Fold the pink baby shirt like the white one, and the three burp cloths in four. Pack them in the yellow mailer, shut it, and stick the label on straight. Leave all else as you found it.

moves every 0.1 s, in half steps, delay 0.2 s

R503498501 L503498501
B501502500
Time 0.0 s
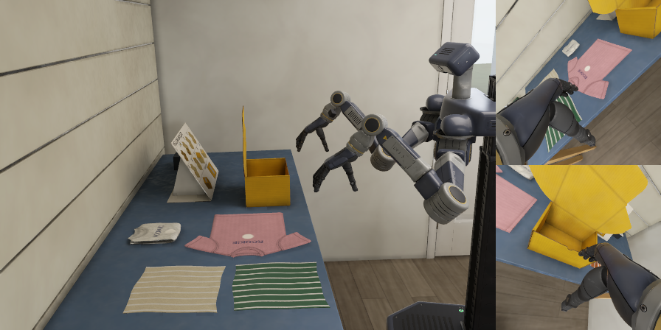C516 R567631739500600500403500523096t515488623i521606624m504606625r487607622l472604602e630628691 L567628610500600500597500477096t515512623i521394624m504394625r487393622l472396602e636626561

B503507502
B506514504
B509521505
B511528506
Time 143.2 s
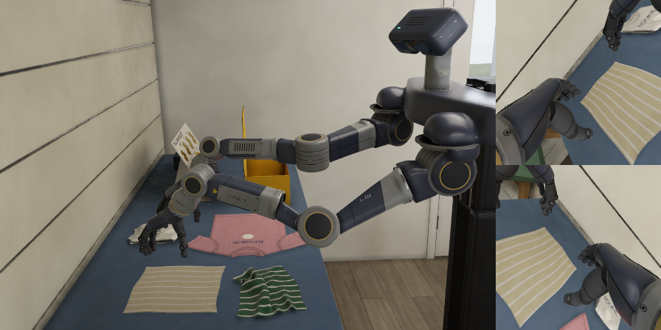C516 R447639581498600500405498468079t515500624i521594625m504594625r488594622l473594608e544586565 L444639533499600501593502464080t515500624i521406626m504406625r487405621l472405607e538610495

R501500502 L502500499
hold
hold
hold
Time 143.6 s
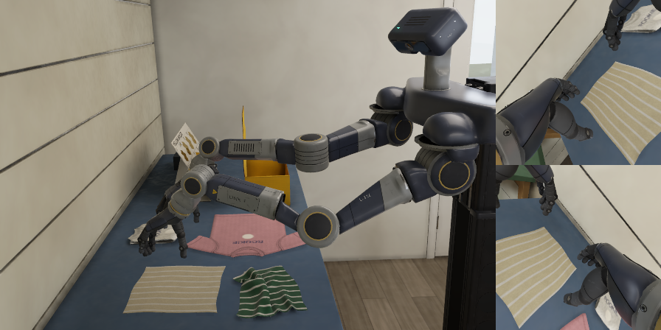C516 R446640581498600500405498468079t515500624i521594625m504594625r488594622l473594608e544586565 L444640533499600500593501464080t515500624i521406626m504406625r487405621l472405607e538610495

R504502501 L503502501
R504512501e498516505 L503514501e497508497
R502528499e496532506 L504528501e497526497
R502542499e496544508 L502540499e498540501
R503548501e496550508 L503548501e499544504
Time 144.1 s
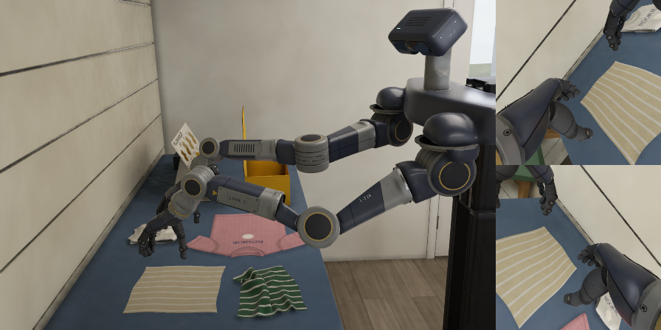C516 R447642581498600500405498468079t515500624i521594625m504594625r488594622l473594608e544590565 L444642533499600500593501464080t515500624i521406626m504406625r487405621l472405607e538613494

R503554501e498554507 L503554501e501546504
R503550501e496550508 L503550501e501544502
R504544501e496546506 L504544501e499542503
R504538501e498544505 L504538499e499540503
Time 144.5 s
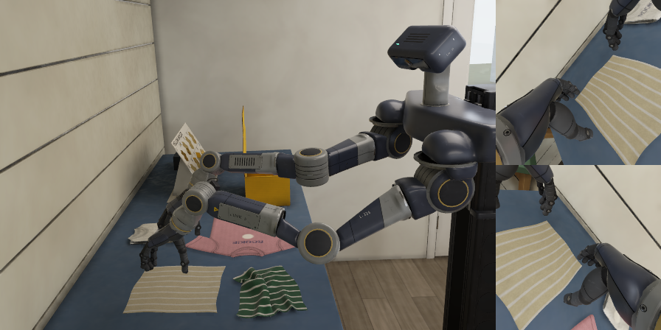C516 R446654581498600500405498468079t515500624i521594625m504594625r488594622l473594608e544601565 L443653533499600500593501464080t515500624i521406626m504406625r487405621l472405607e538624494

R502538499e498544505 L502538499e499538503
R503540501e496544508 L503540501e499538503
R503536501e496542506 L503536501e499536503
R503524501e498532505 L503522501e497528503
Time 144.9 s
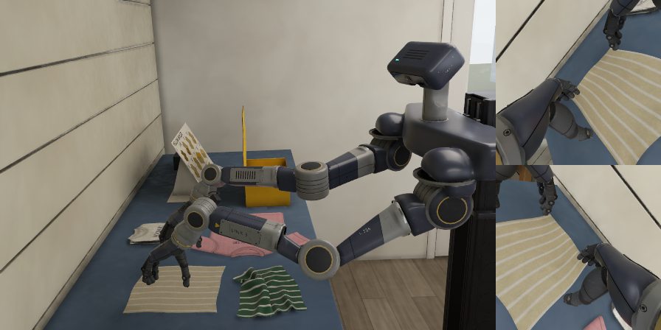C516 R446663581498600500405498468079t515500624i521594625m504594625r488594622l473594608e544610565 L444663533499600500593502464080t515500624i521406626m504406625r487405621l472405607e538633494

hold
hold
hold
hold
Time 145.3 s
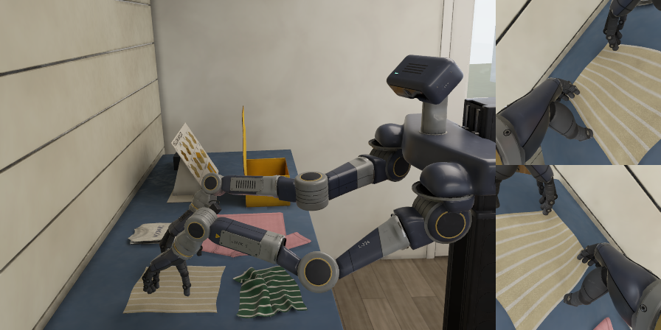C516 R446667581498600500405498468079t515500624i521594625m504594625r488594622l473594608e544614565 L443667533499600500593502464080t515500624i521406626m504406625r487405621l472405607e538637494

L502502499
R503504501 L502506499
R500518500 L500518500
R497532497499500498500 L496532501
